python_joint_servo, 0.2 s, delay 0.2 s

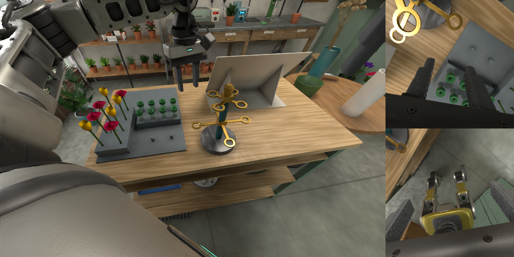R joints 144 30 -104 101 -42 97 -112, 327 -96 422, 0 0 -100, 0 -100 0, 110. L joints 103 54 -91 96 -76 97 -78, 450 253 248, -4 -7 -100, -85 53 -1, 43. Torso joints 473. Base. Head 30 48. Camera 108 39 484, 58 33 -74, 50 -87 0
right.servo_j([2.521, 0.528, -1.807, 1.764, -0.729, 1.692, -1.952])
right.gripper.move(0.110)
left.servo_j([1.806, 0.934, -1.597, 1.684, -1.332, 1.694, -1.358])
left.gripper.move(0.043)
torso.move(0.473)
base.move(0.000, 0.000, 0.000)
head.move(0.523, 0.838)

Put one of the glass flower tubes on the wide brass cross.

left.servo_j([1.722, 1.162, -1.616, 1.709, -1.373, 1.614, -1.270])
